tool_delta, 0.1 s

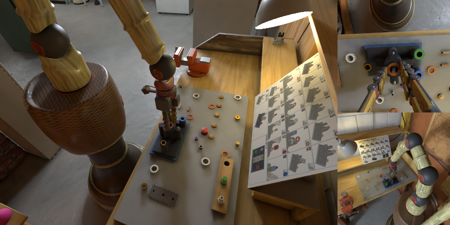R -46 607 485, 0 100 0, 34 0 94, 33. Base. Camera 1522, -6 74 67, 100 8 0

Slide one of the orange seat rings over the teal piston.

R501499503500500500496 B500500500
